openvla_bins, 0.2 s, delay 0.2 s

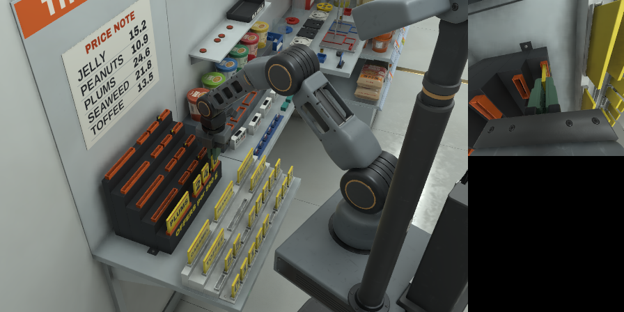R -61 -10 1480, 0 75 67, 92 26 -30, 5. Base. Camera 1897, 0 -75 -66

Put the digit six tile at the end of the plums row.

128 128 128 128 128 128 53 128 128 128
